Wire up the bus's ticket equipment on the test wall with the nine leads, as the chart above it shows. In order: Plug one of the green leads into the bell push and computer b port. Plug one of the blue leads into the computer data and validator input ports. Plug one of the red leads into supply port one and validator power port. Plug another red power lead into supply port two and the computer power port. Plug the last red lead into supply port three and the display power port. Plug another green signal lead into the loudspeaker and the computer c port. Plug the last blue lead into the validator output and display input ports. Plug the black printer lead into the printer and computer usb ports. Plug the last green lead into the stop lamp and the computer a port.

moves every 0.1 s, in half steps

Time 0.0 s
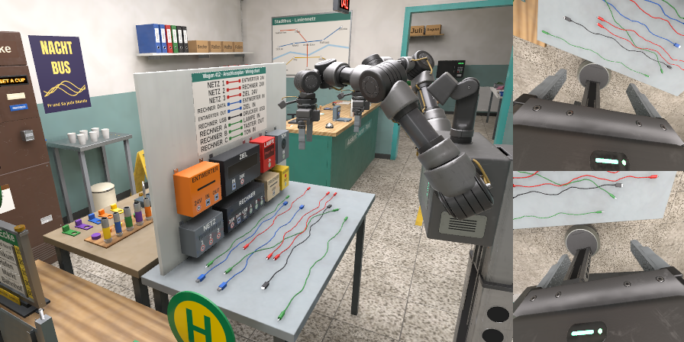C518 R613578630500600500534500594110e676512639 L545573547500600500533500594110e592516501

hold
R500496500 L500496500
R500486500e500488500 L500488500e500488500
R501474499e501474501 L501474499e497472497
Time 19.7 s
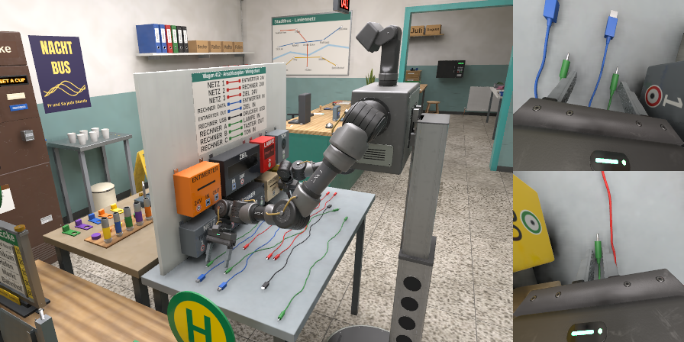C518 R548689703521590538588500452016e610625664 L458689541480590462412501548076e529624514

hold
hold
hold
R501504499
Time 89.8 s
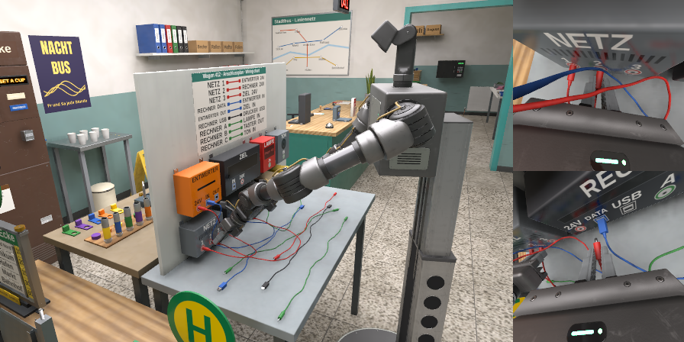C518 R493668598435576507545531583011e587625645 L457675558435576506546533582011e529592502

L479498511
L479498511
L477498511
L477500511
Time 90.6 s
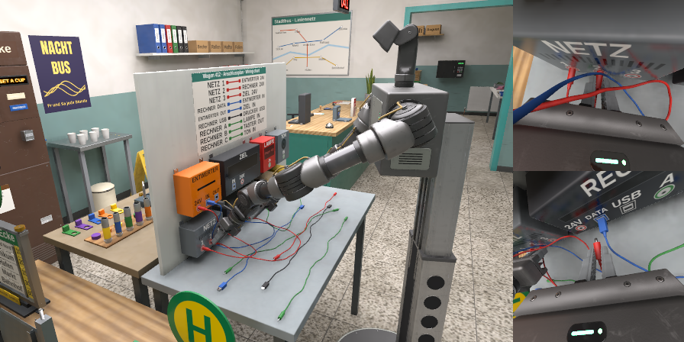C518 R493667597435576507545531584011e587625645 L455675559436576506546533582011e530592506

L485498508
L492498503
L500498500
hold
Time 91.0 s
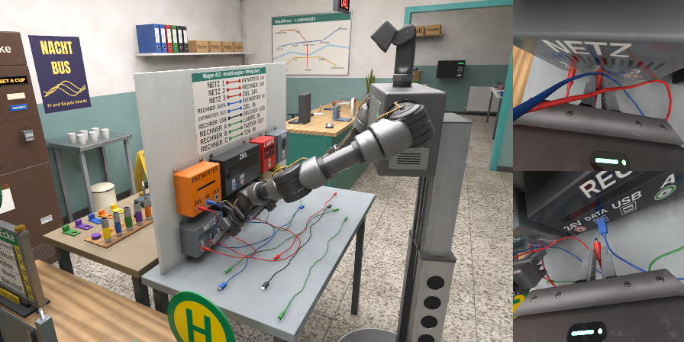C518 R492668598435576507546531583011e587625645 L455675559435576507546533582011e529592504

L501498501
hold
hold
L500498500500500500512
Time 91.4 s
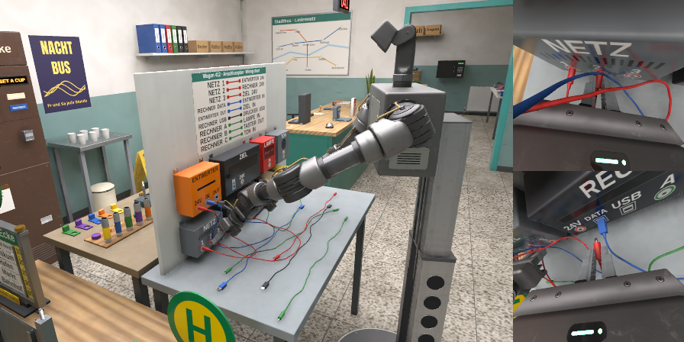C518 R493668598435576507546531583011e587625645 L455675559435575507546533582011e529592504

hold
L501498501
hold
hold
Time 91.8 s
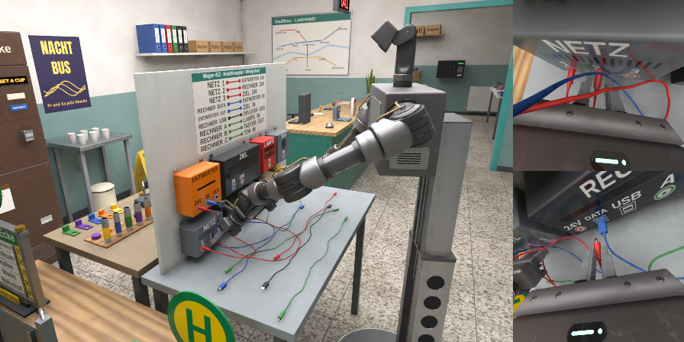C518 R493668598435576507545531583011e587625645 L456675559435575507546533582023e529592504

hold
R499500499 L503498497
R490506493 L520482496
R482512487 L538466491501498501500
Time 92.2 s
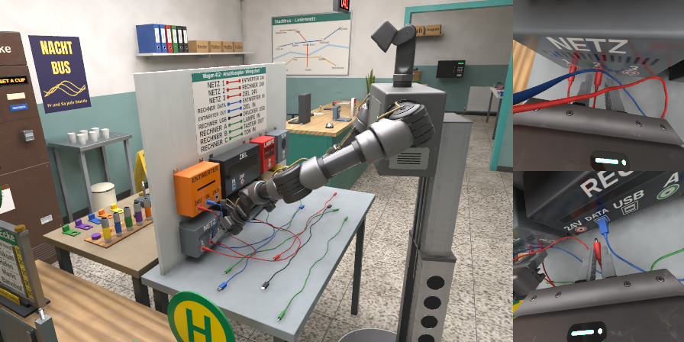C518 R491669597435576507545531583011e586625644 L458672559435575507546533583023e529592501

R475516480 L557466476
R472516477 L570474461e500496419
R470516476501502501500 L584484449e507500415
R473518479 L589490440e515508414
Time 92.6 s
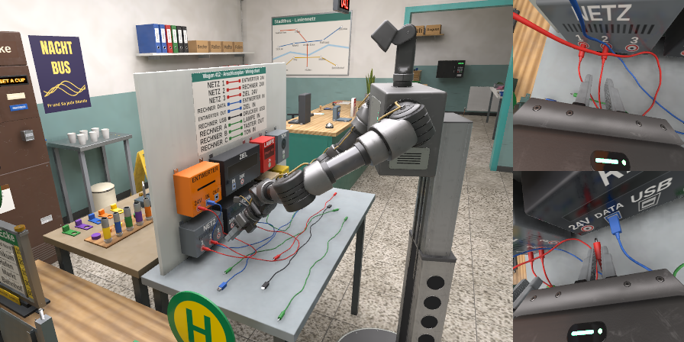C518 R486672593435576508546531583011e581623638 L471667551434575507545532583023e529591485

R475514483500500500500 L581494430499494501500e522516418
R480512490 L563492427500486500500e526520435
R481508497 L530496428500474500500e526526459
R485504502 L498498434499466499500e523530486
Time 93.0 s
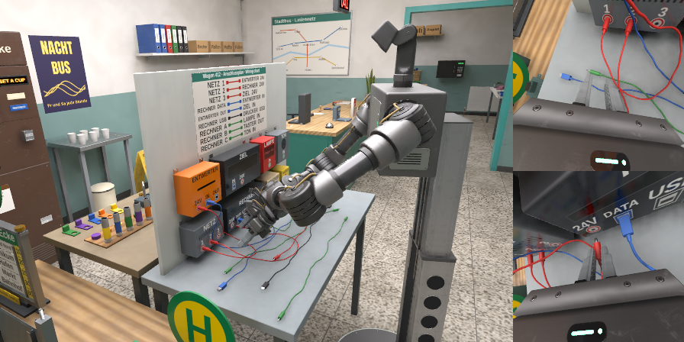C518 R481675591435576508546531583011e578622633 L483666535433575498534533588023e533595471

R486502504 L483502444499466499500
R486502504 L482502457500472500500
R492502503 L489502474500484500500
hold
